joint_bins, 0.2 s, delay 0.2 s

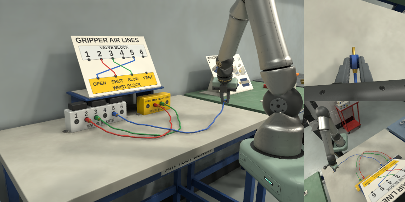R joints 47 14 -41 131 -19 20 56, 20 -438 963, -24 -34 -91, -82 58 0, 17. Torso joints 509. Base. Camera 594 714 1262, -17 -96 -24, -99 17 0

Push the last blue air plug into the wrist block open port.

121 125 139 126 129 128 117 0 128 128 128 128
